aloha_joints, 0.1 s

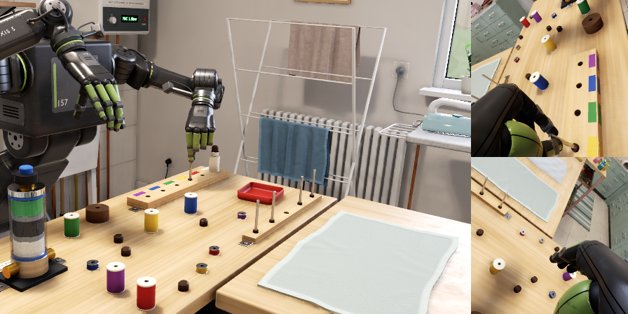R joints 94 62 -62 127 77 -98 61, 417 -231 241, 0 0 -100, 100 0 0, 96, tips 15 -12 123, 21 106 124, 4 106 125, -13 107 122, -28 104 102. L joints 58 55 -54 124 79 -68 3, 403 122 88, 0 -5 -100, -51 86 -5, 0, tips 15 -39 125, 16 -55 126, 6 -44 67, -10 -41 59, -22 -40 53. Torso joints 391. Base. Camera 1218 -1018 476, -49 83 -26, 85 53 6
[1.011, 0.955, -0.940, 2.170, 1.375, -1.179, 0.060, 0.00, 0.015, -0.039, 0.125, 0.016, -0.055, 0.126, 0.006, -0.044, 0.067, -0.010, -0.041, 0.059, -0.022, -0.040, 0.053, 1.648, 1.074, -1.077, 2.212, 1.351, -1.710, 1.057, 1.00, 0.015, -0.012, 0.123, 0.021, 0.106, 0.124, 0.004, 0.106, 0.125, -0.013, 0.107, 0.122, -0.028, 0.104, 0.102, 0.391, 0.000, 0.000, 0.000]

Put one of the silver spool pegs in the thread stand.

[1.002, 0.956, -0.944, 2.171, 1.367, -1.173, 0.059, 0.00, 0.016, -0.045, 0.123, 0.017, -0.049, 0.124, 0.006, -0.044, 0.066, -0.010, -0.041, 0.059, -0.021, -0.040, 0.054, 1.648, 1.075, -1.077, 2.212, 1.351, -1.710, 1.057, 1.00, 0.015, -0.012, 0.123, 0.021, 0.106, 0.124, 0.004, 0.106, 0.125, -0.013, 0.107, 0.122, -0.028, 0.104, 0.102, 0.391, 0.000, 0.000, 0.000]
